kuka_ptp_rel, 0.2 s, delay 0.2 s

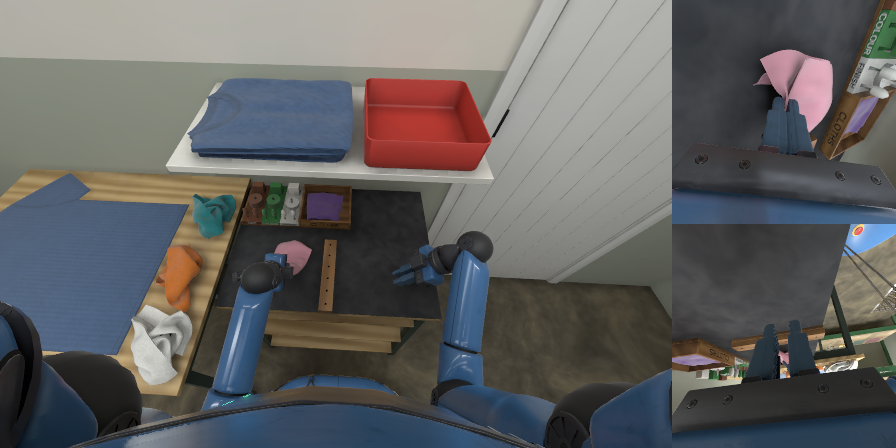R joints 12 2 110 41 -115 -85, 430 -157 89, 0 60 -80, -100 0 0, 15. L joints -6 -14 121 -2 -73 -87, 464 180 51, 55 -3 -83, 83 -4 55, 4. Torso joints 619. Head 3 54. Camera 103 4 794, 58 3 -81, 5 -100 0

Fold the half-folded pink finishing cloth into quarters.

R: PTP_REL {A1 0.00, A2 0.03, A3 -0.06, A4 0.00, A5 0.01, A6 -0.01}
L: PTP_REL {A1 -0.79, A2 -0.44, A3 -0.20, A4 -0.94, A5 -0.31, A6 1.88}
L: GRIP(0.0)
